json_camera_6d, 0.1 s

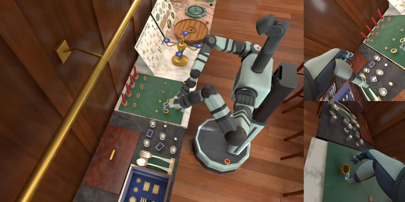R 188 30 1506, 2 56 83, -84 46 -28, 42, tips 13 12 105, 20 66 105, 5 67 105, -8 34 56. L 123 46 1160, 2 56 83, 93 28 -21, 81, tips 13 10 103, 18 -89 104, 3 -89 105, -11 -90 102. Base. Camera 1344, -2 -56 -83
{"right": {"position": [0.188, 0.030, 1.506], "rotation": [0.536, 0.694, -0.481, -0.844, 0.456, -0.283], "gripper": 0.042, "thumb": [0.013, 0.012, 0.105], "index": [0.020, 0.066, 0.105], "middle": [0.005, 0.067, 0.105], "ring": [-0.008, 0.034, 0.056]}, "left": {"position": [0.123, 0.046, 1.160], "rotation": [0.355, -0.778, 0.518, 0.935, 0.283, -0.215], "gripper": 0.081, "thumb": [0.013, 0.010, 0.103], "index": [0.018, -0.089, 0.104], "middle": [0.003, -0.089, 0.105], "ring": [-0.011, -0.090, 0.102]}, "base": [0.000, 0.000, 0.000]}

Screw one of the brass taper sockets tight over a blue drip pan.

{"right": {"position": [0.188, 0.036, 1.513], "rotation": [0.544, 0.690, -0.479, -0.839, 0.463, -0.286], "gripper": 0.042, "thumb": [0.013, 0.012, 0.105], "index": [0.020, 0.066, 0.105], "middle": [0.005, 0.067, 0.105], "ring": [-0.008, 0.034, 0.056]}, "left": {"position": [0.123, 0.045, 1.160], "rotation": [0.355, -0.778, 0.519, 0.935, 0.284, -0.214], "gripper": 0.081, "thumb": [0.013, 0.010, 0.103], "index": [0.018, -0.089, 0.104], "middle": [0.003, -0.089, 0.105], "ring": [-0.011, -0.090, 0.102]}, "base": [0.000, 0.000, 0.000]}
